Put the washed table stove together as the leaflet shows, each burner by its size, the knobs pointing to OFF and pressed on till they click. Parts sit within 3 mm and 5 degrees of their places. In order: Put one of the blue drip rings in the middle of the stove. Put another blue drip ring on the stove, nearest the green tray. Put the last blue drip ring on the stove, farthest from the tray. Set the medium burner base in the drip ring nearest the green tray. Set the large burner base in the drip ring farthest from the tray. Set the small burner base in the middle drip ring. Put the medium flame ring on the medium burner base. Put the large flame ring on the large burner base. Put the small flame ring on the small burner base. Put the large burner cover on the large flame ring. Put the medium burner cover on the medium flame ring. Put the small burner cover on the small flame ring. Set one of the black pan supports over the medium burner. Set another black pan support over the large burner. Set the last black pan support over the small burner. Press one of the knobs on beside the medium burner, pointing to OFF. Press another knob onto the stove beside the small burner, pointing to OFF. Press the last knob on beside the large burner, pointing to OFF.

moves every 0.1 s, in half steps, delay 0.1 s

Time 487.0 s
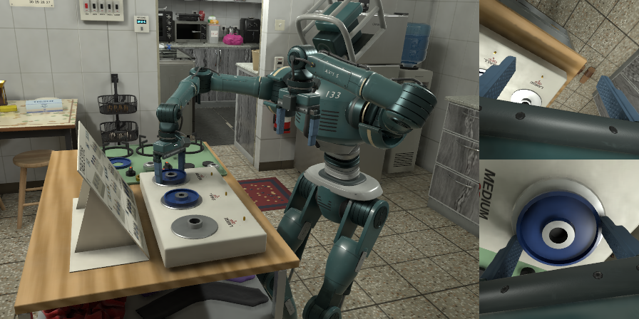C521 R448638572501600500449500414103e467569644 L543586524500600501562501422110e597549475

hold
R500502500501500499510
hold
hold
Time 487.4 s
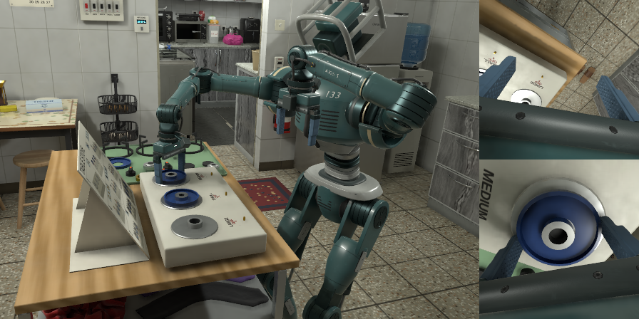C521 R449639572501600500449500414108e467570644 L543586524500600501562501422110e597549475

hold
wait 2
R499488501500502500500
R497474503500506500500
R496472507499508499500
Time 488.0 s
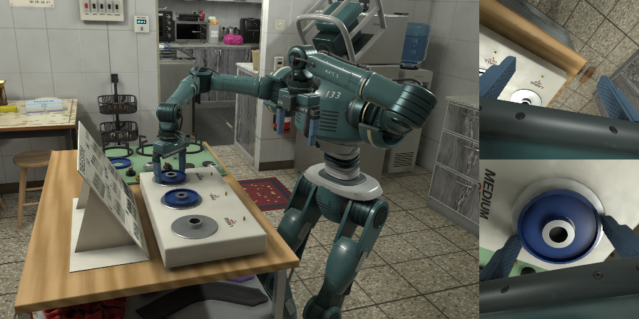C521 R448637572501600500448500415110e467569644 L543586523500600501562501422110e597549475

R491480511499512496500
R480484522499520496500
R466486537496528496477
R452492557493540493500
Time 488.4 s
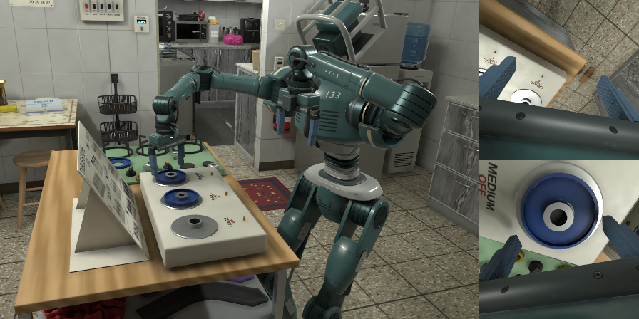C521 R445633576503600498438500422110e467568647 L543586523500600501562501422110e597549475

R440498571489550491460
R430504580488558490462
R424506586486562491460e517504556
R423508587486564494460e517504550
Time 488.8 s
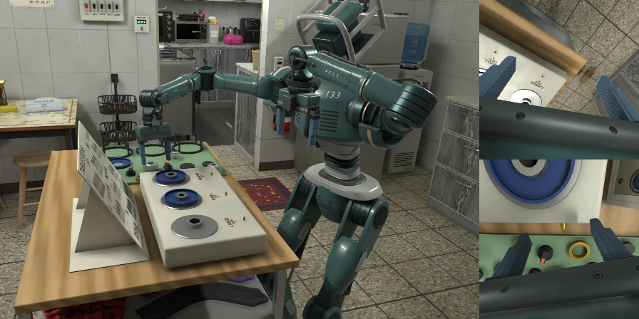C521 R431632592507599487413500451075e470570659 L543586524500600501562501422110e597549475

R420508587484564498460
R419510586484562498460
R417510587483562500500
R419514586483562502500
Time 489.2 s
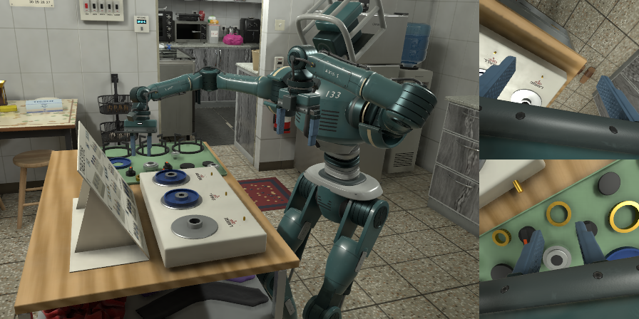C521 R414634611501596473400500497039e473572669 L543586524500600501562501422110e597549475

R421518586484562504500
R430524575487556504500
R445530558491544505500
R465532536494530506500
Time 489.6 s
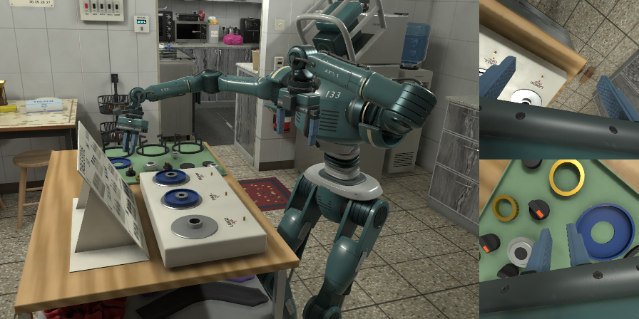C521 R398639628486593465408500539022e476575673 L543586524500600501562501422110e597549475

R483530517496518504500
R494518506499508501500
R499506501
hold
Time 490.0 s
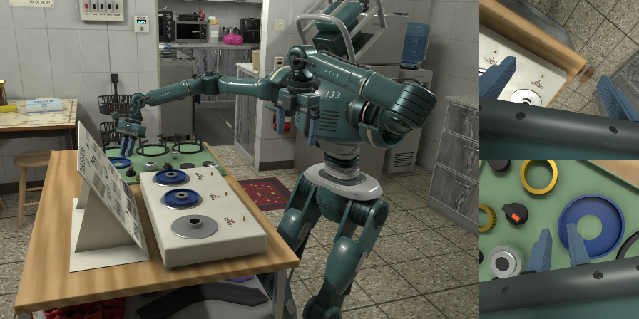C521 R394644632480591465414500550022e476578673 L543586524500600501562501422110e597549475

hold
R503514497
R506528497
R506536497499502501500
R504536499
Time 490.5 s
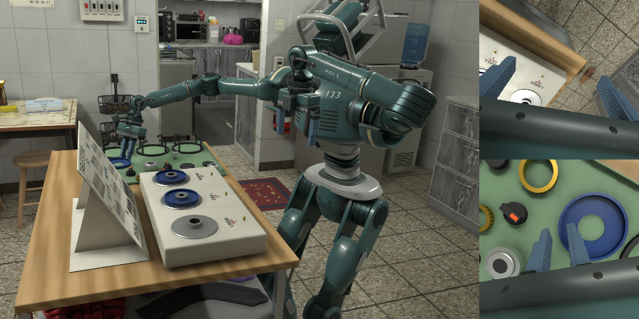C521 R395647631480592465413500550022e476579673 L543586524500600501562501422110e597549475

R503532500500500500500
R500524500
R500514500
hold
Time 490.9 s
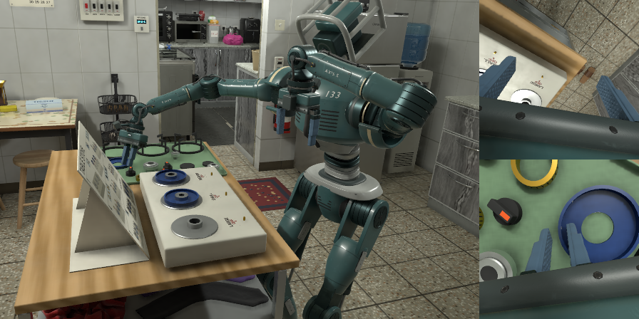C521 R395653631479591465414500550022e475581672 L543586524500600501562501422110e597549475

hold
R501502501500500500478
hold
hold
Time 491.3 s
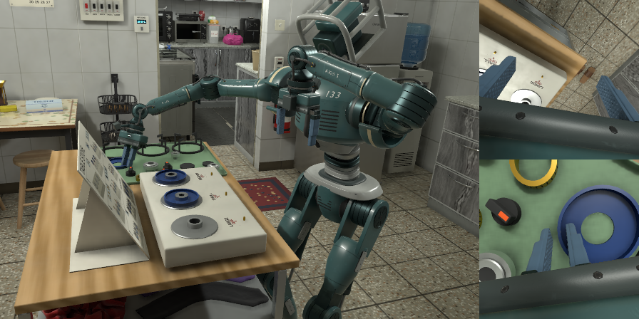C521 R395654631479591465414500551016e475581672 L543586523500600501562501422110e597549475

hold
hold
hold
hold
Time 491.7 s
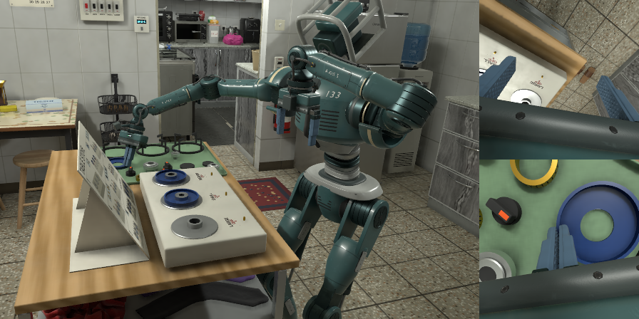C521 R395654631479591465414500551003e476581672 L543586523500600501562501422110e597549475

hold
R500484497
R504462493
R516440474500498500500
R531432451e509470521
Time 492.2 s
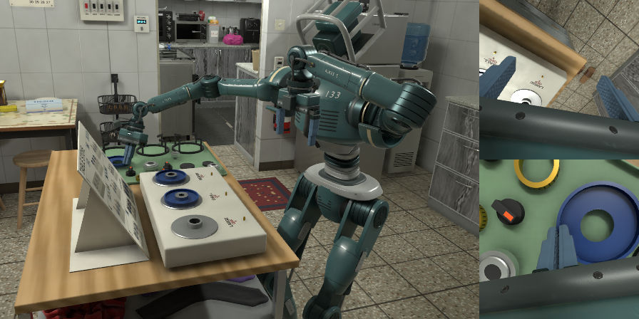C521 R396650630479591465414500551003e476580673 L543586524500600501562501422110e597549475

R546438426500496500500e508472517
R557450412e507480507
R563462401500496500500e501482499
R566470398500496500500e493488490
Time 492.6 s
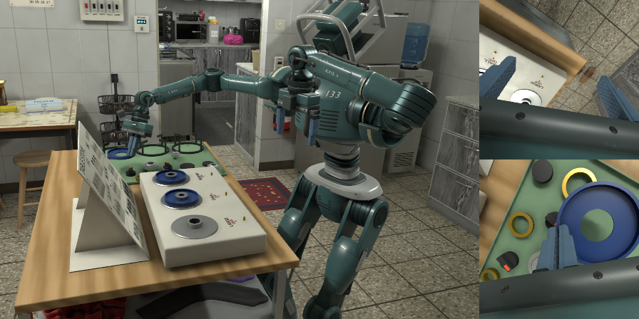C521 R405637616480591465413500549003e478574677 L543586524500600501562501422110e597548475

R568476394499496499500e488490478
R568484394499496499500
R566488396500496500500
R568488394500496500500
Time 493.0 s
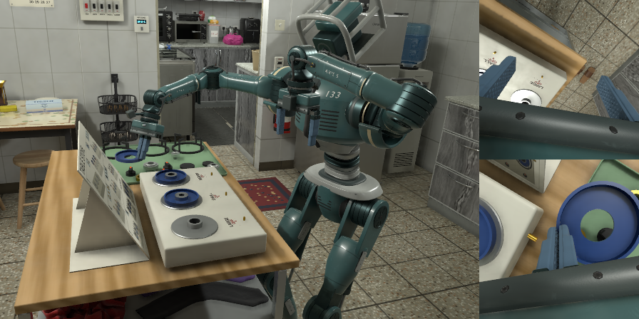C521 R420632594481591464411500546003e476572673 L543586523500600501562501422110e597549475

R569490396499496499500
R569492396499496499500e476486437
R568492394500496500500e478482430
R566492396499496501500e479484420
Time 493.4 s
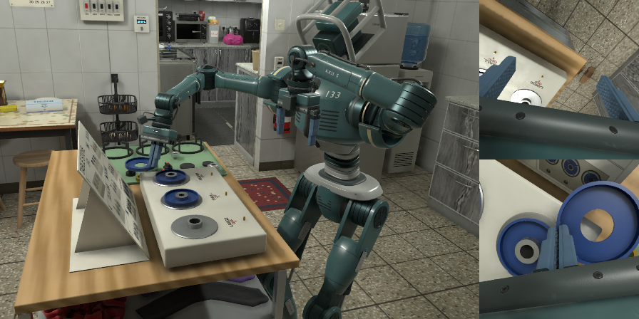C521 R435630571483591463410501544003e471569661 L543586524500600501562501422110e597549475

R569494396500496500500
R569492396500496500500
R568492394
R566494396499496501500
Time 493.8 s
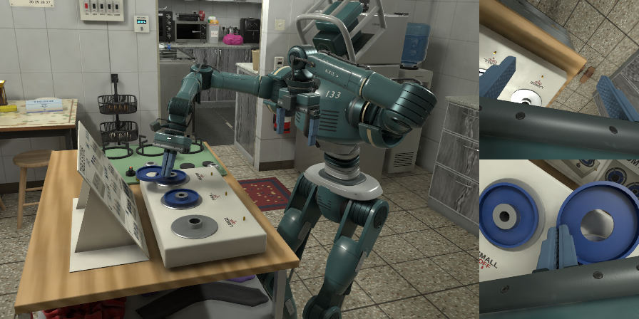C521 R450628548484591463409500541003e467567642 L543586524500600501562501422110e597549475

R566494396
R569492396499496499500e516490394
R568490394499496499500
R568492394499496501500
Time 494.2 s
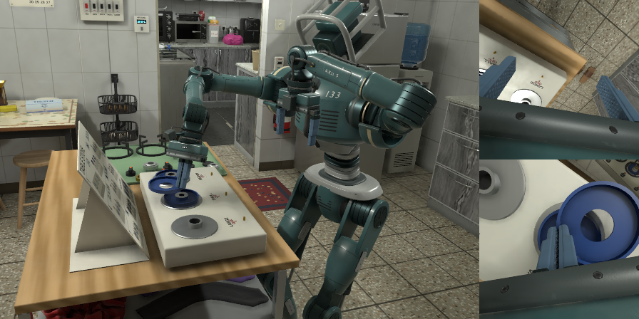C521 R465627525485591462408501539003e468565620 L543586524500600501562501422110e597549475

R568496397499496501500
R565498400500496500500
R557506412
R549512426499498501500
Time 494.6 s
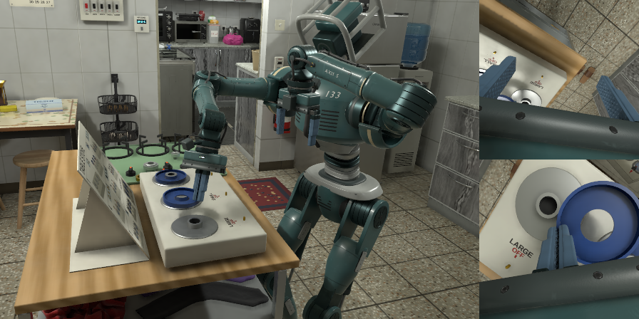C521 R479626503486591462407501536003e477566598 L543586523500600501562501422110e597549475

R532516450497498500500
R518518469
R507522485
R503520494
